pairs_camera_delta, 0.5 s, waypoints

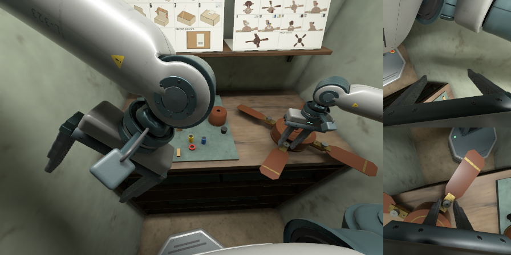R 408 71 599, 0 68 73, -95 -23 21, 38. L -190 104 271, -70 57 43, -71 -58 -39, 128. Base. Camera 558, 0 -68 -73

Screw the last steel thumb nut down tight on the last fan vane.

R: position x=+0 y=+0 z=+0 rotation rx=-0.1 ry=-33.5 rz=-35.4 | L: position x=+0 y=+0 z=+0 | base forward=+0 left=+0 turn_left=+0.0
